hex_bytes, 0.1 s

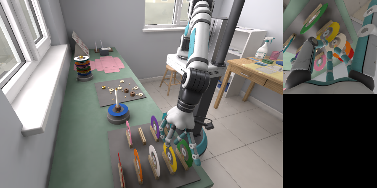R 124 452 367, -21 96 -16, -94 -25 -25, 26, tips 0 -21 147, 111 -36 131, 12 17 147, -12 17 146, -112 -36 130. Base. Camera 606, 1 54 84, 100 -2 0

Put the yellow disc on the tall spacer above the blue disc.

7F57E6862800800800E2380081B8008008008007ED7EC80080C7ED800800800800800800800
